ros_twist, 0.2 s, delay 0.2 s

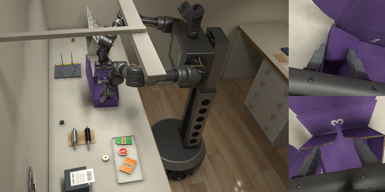R 589 -102 85, 1 -1 -100, -100 -4 -1, 68. L 610 105 73, 48 -7 -88, 1 -100 8, 44. Base. Camera 612 1417 1341, -15 -71 -69, -99 14 7

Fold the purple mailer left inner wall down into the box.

right_twist: {linear: {x: 0.000, y: 0.000, z: 0.000}, angular: {x: 0.00, y: 0.00, z: 0.00}}
right_gripper: {position: 0.070}
left_twist: {linear: {x: 0.000, y: 0.010, z: -0.042}, angular: {x: 0.16, y: -0.01, z: 0.00}}
left_gripper: {position: 0.034}
cmd_vel: {linear: {x: 0.000, y: 0.000}, angular: {z: 0.00}}
